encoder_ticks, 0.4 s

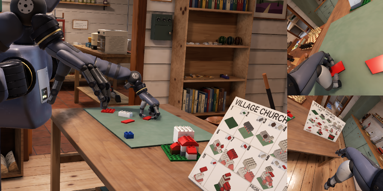R joints 101 105 -56 112 -81 96 -170, 330 -501 1109, 0 0 -100, 100 0 0, 96, tips 15 -12 123, 21 106 124, 4 106 125, -13 107 122, -28 104 102. L joints 87 85 -104 79 121 -44 -48, 494 546 803, 0 0 -100, -90 44 0, 16, tips 17 -23 106, 18 -66 107, 6 -43 72, -10 -40 63, -21 -39 58. Torso joints 595. Base. Camera 485 -1348 1295, -1 98 -19, 100 2 5
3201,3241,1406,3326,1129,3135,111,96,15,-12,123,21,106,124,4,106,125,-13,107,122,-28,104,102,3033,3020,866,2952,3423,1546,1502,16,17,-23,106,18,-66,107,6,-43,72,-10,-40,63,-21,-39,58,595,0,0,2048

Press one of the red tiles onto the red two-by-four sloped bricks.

3201,3241,1406,3325,1129,3135,111,96,15,-12,123,21,106,124,4,106,125,-13,107,122,-28,104,102,3051,3030,885,2963,3397,1515,1527,1,17,-27,105,19,-58,105,6,-43,67,-10,-40,59,-21,-39,55,595,0,0,2048
